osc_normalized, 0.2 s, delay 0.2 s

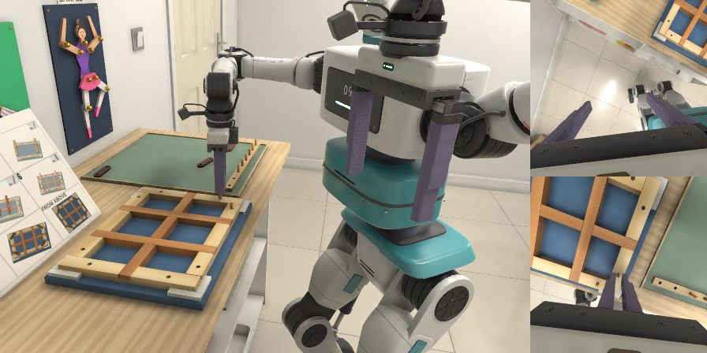R 363 -216 73, 0 -1 -100, -38 -93 1, 14. L 301 322 312, 0 0 -100, 0 -100 0, 128. Base. Camera 634 703 537, -36 -84 -41, -92 38 3

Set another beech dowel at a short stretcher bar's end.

[-0.131, -0.222, 0.000, -0.012, -0.004, 0.147, 0.71, 0.000, 0.000, 0.000, 0.000, 0.000, 0.000, -1.00, 0.000, 0.000, 0.000]
